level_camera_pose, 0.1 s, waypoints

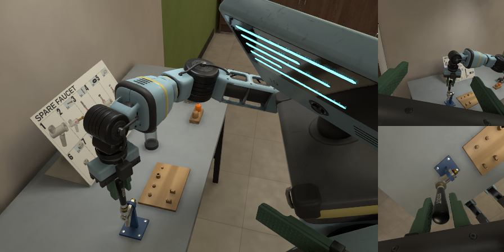R -167 580 475, 0 100 0, 67 0 75, 29. L 44 257 141, -71 7 70, 70 14 70, 110. Base. Camera 795, 0 62 79, 100 -1 0
R458645369500600500567500575029 L511564285429507570570514570110 B500500500

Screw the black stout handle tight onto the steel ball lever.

R458645369500600500505500600029
